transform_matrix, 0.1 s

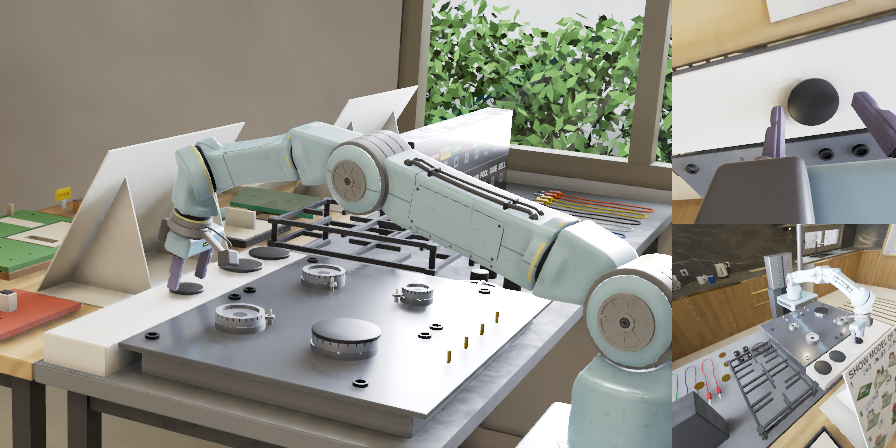R 811 -155 73, 25 -1 -97, 0 -100 1, 67. Base. Camera -151 1263 585, 42 -88 -23, -89 -45 5
matrix: 0.967 0.003 0.254 0.811 0.006 -1.000 -0.007 -0.155 0.254 0.009 -0.967 0.073; gripper: 0.067
base: 0.000 0.000 0.000

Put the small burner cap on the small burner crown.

matrix: 0.967 0.002 0.256 0.811 0.004 -1.000 -0.008 -0.157 0.256 0.009 -0.967 0.062; gripper: 0.027
